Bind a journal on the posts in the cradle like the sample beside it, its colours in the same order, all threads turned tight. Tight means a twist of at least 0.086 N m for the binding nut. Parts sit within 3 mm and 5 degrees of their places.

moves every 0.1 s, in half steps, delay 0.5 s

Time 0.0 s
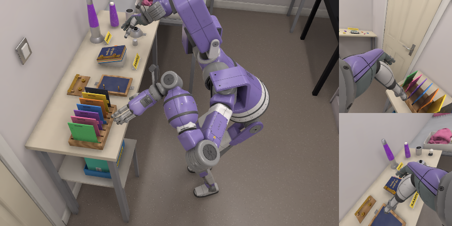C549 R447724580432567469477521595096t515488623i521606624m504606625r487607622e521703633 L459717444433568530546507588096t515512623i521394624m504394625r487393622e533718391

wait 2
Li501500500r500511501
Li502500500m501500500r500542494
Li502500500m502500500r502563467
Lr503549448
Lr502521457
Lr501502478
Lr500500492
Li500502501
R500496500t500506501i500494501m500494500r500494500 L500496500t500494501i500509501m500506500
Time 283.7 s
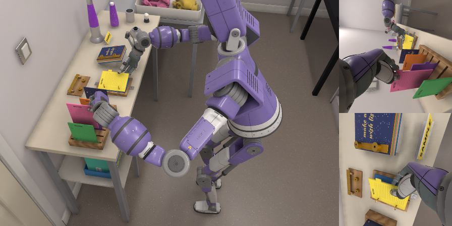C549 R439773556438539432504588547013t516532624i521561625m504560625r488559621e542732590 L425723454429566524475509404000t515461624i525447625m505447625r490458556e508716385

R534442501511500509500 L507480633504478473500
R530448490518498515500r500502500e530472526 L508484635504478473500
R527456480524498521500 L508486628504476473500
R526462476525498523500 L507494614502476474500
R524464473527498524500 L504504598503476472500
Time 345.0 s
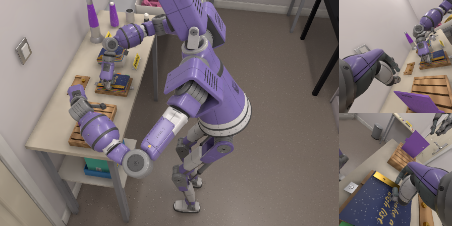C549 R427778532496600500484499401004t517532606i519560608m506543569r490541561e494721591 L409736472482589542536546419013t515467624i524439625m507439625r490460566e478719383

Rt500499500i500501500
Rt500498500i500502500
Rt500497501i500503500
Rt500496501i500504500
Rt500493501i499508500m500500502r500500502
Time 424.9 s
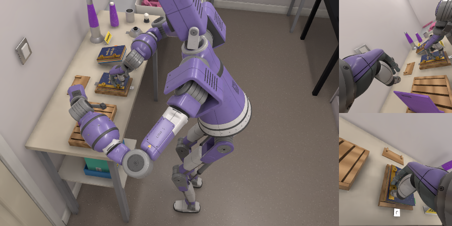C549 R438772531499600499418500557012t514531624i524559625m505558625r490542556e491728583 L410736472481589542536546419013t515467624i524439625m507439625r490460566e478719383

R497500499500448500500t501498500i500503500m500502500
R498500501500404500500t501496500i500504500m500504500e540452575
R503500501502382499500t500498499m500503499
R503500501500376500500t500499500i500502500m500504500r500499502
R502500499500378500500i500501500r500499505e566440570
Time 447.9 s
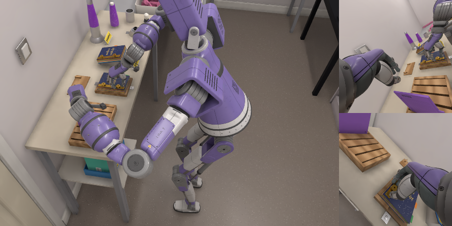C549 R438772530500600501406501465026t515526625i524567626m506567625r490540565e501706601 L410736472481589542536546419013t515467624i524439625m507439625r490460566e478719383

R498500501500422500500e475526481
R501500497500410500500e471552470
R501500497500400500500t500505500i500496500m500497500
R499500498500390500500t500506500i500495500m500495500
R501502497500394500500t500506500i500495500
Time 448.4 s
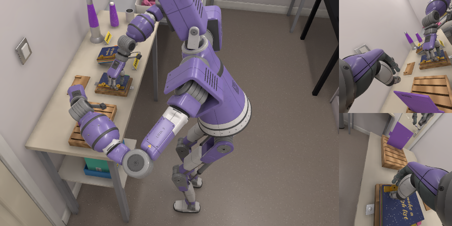C549 R438772531499600500449500414025t515526625i523567625m506567625r490540566e498699601 L410736472482589542536546419013t515467624i524439625m507439625r490460566e478719383

R499498498500432500500t500506500i500494500m500495500
R500498500t500501499i500495500m500495500
Rt499501499i500498500m500495500
R500500500t499509498i500497499m500499499
Rt500515496i499496498m500498498r500501498
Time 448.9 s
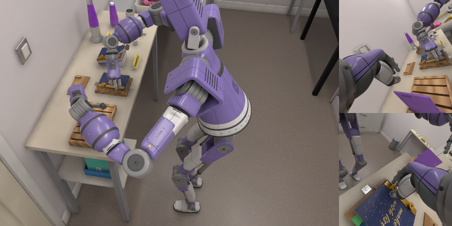C549 R438772531499600499533500406017t515531625i523563626m506563625r490540566e485708589 L410736472481589542536546419013t515467624i524439625m507439625r490460566e478719383

Rt501516496i499495498m500497498r500500497
Rt501516495i499494497m500494497r500500497
Rt501520493i498490497m500491496r500500497
Rt501521493r500500497
Rt501522493i498490497m499491496r500500497
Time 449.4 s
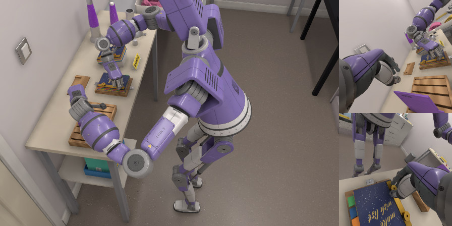C549 R438772531499600499551500414014t516531625i524559626m506560626r490540566e483708587 L410736472481589542536546419013t515467624i524439625m507439625r490460566e478719383

R499500498500508500500t502524491i498489495m499490495r500501497
R499500498500548500500i498488495m499489495r500501497e530494532
R500500500500590500500t502525491
R500500500500608500500i498489496m500491496r500501498
R500500500498604501500e561482549
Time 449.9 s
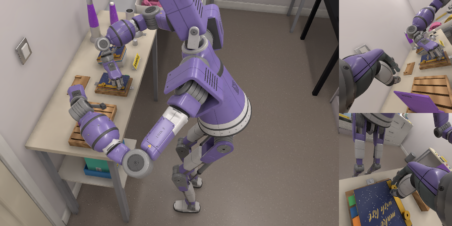C549 R438772531499600500551500414012t516533625i524559626m507560625r490540561e483708587 L409736472482589542536546419013t515467624i524439625m507439625r490460566e478719383

R500500500498594501500
R500500500498586501500
R499500498497578499500t505523491m499488495r500501499e532510514
R499500498497562499500
R497500499498532501500
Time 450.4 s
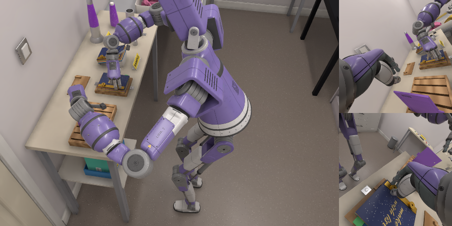C549 R438772531499600501492501400011t515534625i524559625m506560625r490542557e496706598 L410736472481589542536546419013t515467624i524439625m507439625r490460566e478719383

R497500499500510500500e504510501
hold
Rt506524491i497489496m501490495
hold
R497500499500502500500t503512496i499494498m500495498
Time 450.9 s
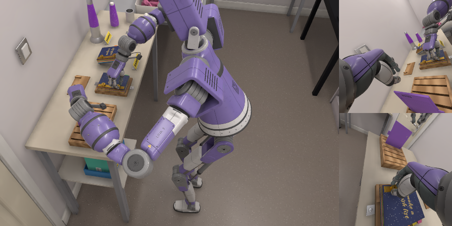C549 R438772531499600500431499427010t514534625i524559625m505560625r490543556e503706602 L410736472481589542536546419013t515467624i524439625m507439625r490460566e478719383

R499500498500506500500t499500500i500499500m499500500
R500500500500506500500t499499500i500501500m499501500
R498500501t500499500i500502500m500502500
Rt501499500i500503500m500502500
Rt501499500i500503500m500503500
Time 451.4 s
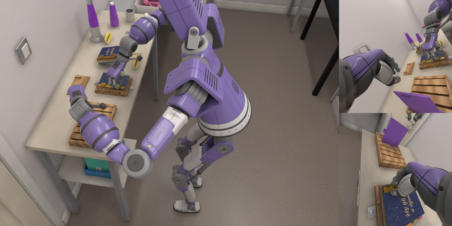C549 R438772531499600500430499429011t514534625i524559625m506560625r490543555e503707602 L409736472481589542536546419013t515467624i524439625m507439625r490460566e478719383

R500502500501484497500t501495499i500505500m500505500r500498504
R503502501501454497500t501496499m501504500r500497506e482480496
R501500502500430500500i499503500r500498508
R498498501500418500500t501500500
R499500498500414500500r500500504
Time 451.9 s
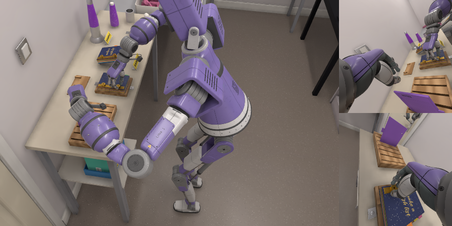C549 R438772531499600500428499431017t513530625i524561625m505562625r490543555e504707602 L409736472481589542536546419013t515467624i524439625m507439625r490460566e478719383

R499498498498410501500
R499500498500408500500t500503500i500497500m500498500r500500502
R499500498500408500500t500505500i500495500m500496500r500500501e438506449
R499500498500414500500i500495500m500496500
R500500500500444500500t500504500i500495500m500496500
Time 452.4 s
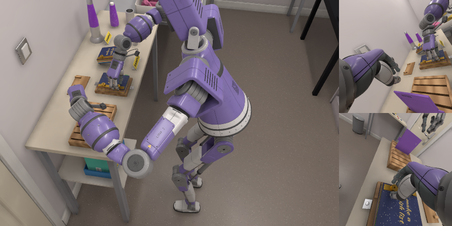C549 R438772531500600500471500404025t515526624i524566625m506567625r490540564e496706599 L410736472481589542536546419013t515467624i524439625m507439625r490460566e478719383

Rt500499500i500495500m500496500
R501500502503496501500i500499500m500496500
R500500500m500495500
Rt501506499i499496499m500499499
R500500500500500500500t501514496i499492497m500496497r500500498
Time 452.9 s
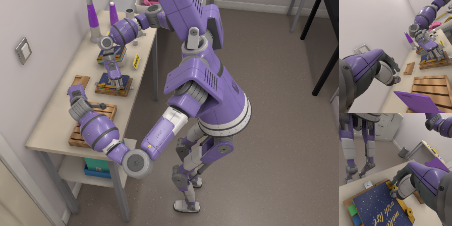C549 R438772531500600499547499412017t515530625i524561625m506563625r490540566e483708587 L409736472482589542536546419013t515467624i524439625m507439625r490460566e478719383

Rt502518495i499490497m500494497r500500497
R500500500500508500500m500493497r500500497
R500500500500548500500i498491497r500500497
R501502502500592500500t502515495r500500497e562492557
R501500502500610500500r500500497
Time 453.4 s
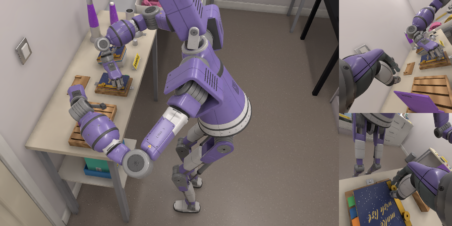C549 R438772530499600500551500414015t515530624i524560626m506559625r490540566e483708587 L409736472481589542536546419013t515467624i524439625m507439625r490460566e478719383

R501500502498606501500t504518495i498490497m499492497r500500497
R498502501498596501500t506519493i498490496m499489495r500501497
R499502503498586501500t506521492i498490496m499487494r500501497
R500502500498580501500e533504516
R500500500498562501500t507520493r500501499e526520508
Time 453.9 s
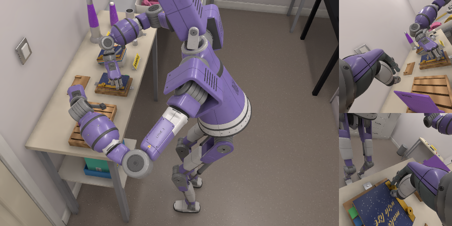C549 R438772531500600501501501400013t512532624i524558625m507560625r490540560e493707596 L410736472481589542536546419013t515467624i524439625m507439625r490460566e478719383

R498500501498532501500t507516495i497492497m500489495r500501499
R498500501500510500500t509518494i497492497m500488494r500501499
Rt509520493i497491496m499487494r500501499
hold
R498500501500502500500t505510497i499495498m500493497
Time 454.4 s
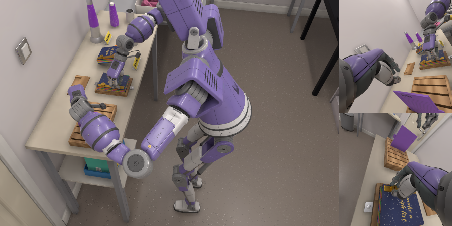C549 R438772531499600500433499425010t511534623i525556625m506560625r490542557e503707602 L410736472481589542536546419013t515467624i524439625m507439625r490460566e478719383

R498500501500506500500t499500500i500500501m501500500r500499500
R498500501500508500500t500499500i500501500m501501500
Rt500499500i500502500m500502500
Rt501499500m500502500
Rt501498500i500502500m500503500
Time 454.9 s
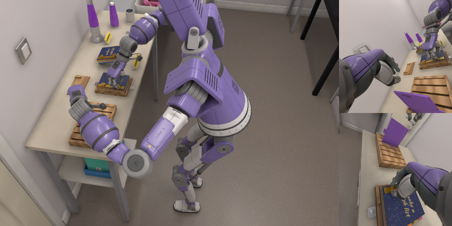C549 R438772530499600500430499428010t512533623i524556625m505560625r490543555e503707602 L410736472481589542536546419013t515467624i524439625m507439625r490460566e478719383

R500502500500482500500t502495500i500508500m500504500r500499504
R501502502500452500500t503495501i500509500r500499505
R500500500500428500500t503498501i499506500r500499505
R500500500500416500500i499501500r500499506e462494481
R499498498500412500500r500499505
